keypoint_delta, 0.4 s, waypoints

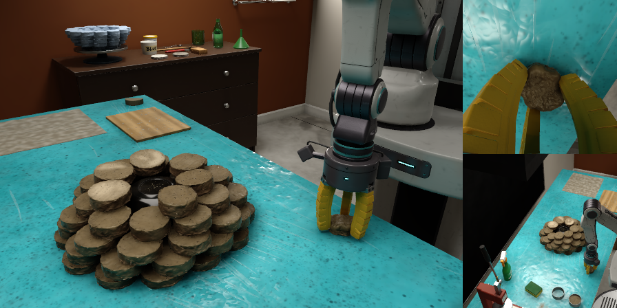R 201 410 570, 0 100 0, 40 0 92, 44. Camera 1218, 0 42 91, 100 0 0

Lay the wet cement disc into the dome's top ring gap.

R493463499501499505497499496
